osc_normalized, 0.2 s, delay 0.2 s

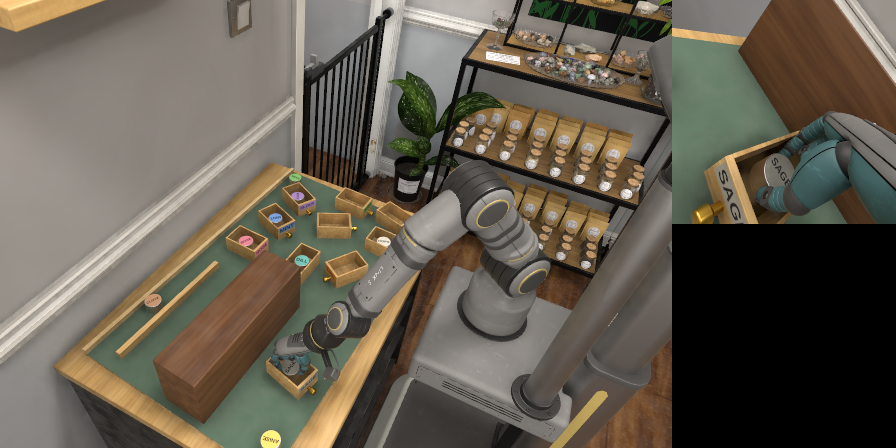R 392 294 36, -1 0 -100, 97 24 -1, 21, tips 12 16 104, 13 61 105, 5 38 53. Base. Camera 119 760 939, 29 -68 -68, -89 -45 7

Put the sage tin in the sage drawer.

[0.000, 0.000, 0.000, 0.000, 0.000, 0.000, 0.27, 0.000, -0.014, 0.000, -0.001, 0.021, 0.000, 0.000, -0.006, 0.032, 0.000, 0.000, 0.000]
